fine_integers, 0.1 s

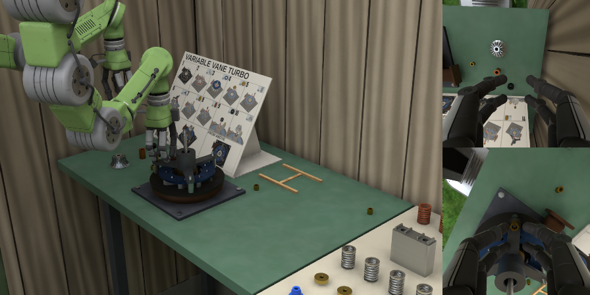R 439 10 101, 0 0 -100, 80 60 0, 20, tips 18 -18 147, 18 18 147, -18 18 147, -18 -18 146. L 480 297 185, 0 0 -100, -2 100 0, 29, tips 19 23 147, 18 -22 147, -18 -23 146, -18 23 147. Base. Camera -370 -1286 773, 56 72 -40, 78 -62 -3
43891,976,10065,14115,28031,27,1996,1834,-1794,14670,1842,1802,14651,-1842,1801,14664,-1842,-1764,14643,47989,29662,18546,-267,31407,7,2927,1877,2279,14674,1842,-2248,14693,-1842,-2268,14637,-1842,2259,14652,0,0,0

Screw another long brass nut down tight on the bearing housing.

43736,1233,11396,13240,28461,12,2118,1864,-1816,14634,1842,1829,14660,-1842,1813,14659,-1842,-1861,14643,47955,29687,18561,-268,31407,16,2877,1878,2280,14670,1842,-2258,14688,-1842,-2279,14632,-1842,2268,14647,0,0,0
